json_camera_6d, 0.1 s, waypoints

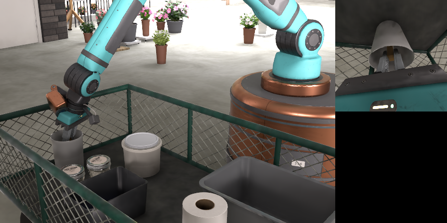R -321 93 1226, -31 84 45, -39 32 -87, 15. Camera 603, -1 -94 -34
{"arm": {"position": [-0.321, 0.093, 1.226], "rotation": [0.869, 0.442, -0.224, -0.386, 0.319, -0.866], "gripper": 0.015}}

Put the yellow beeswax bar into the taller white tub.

{"arm": {"position": [-0.321, 0.118, 1.235], "rotation": [0.869, 0.440, -0.226, -0.386, 0.318, -0.866], "gripper": 0.010}}
